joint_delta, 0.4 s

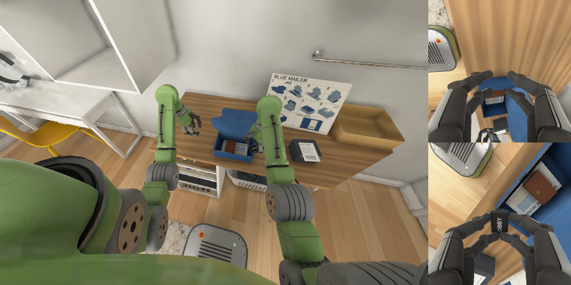R joints -15 -1 81 31 55 -145 31, 536 -113 136, 1 -1 -100, 75 66 1, 29, tips 19 -22 146, 18 23 146, -18 7 142, -18 -8 142. L joints 14 5 52 66 83 -151 -121, 571 208 152, 21 -25 -95, 98 4 21, 24, tips 18 20 147, 18 -20 146, -18 -20 146, -18 20 146. Torso joints 702. Base. Camera 105 -31 723, 57 17 -81, 24 -97 -3

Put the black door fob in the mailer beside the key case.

R460578400520507497271485t500512496i500483494m500500500r500501500 L500500499500500501500501t500500500i500500500m500500500r500500500 B500500500
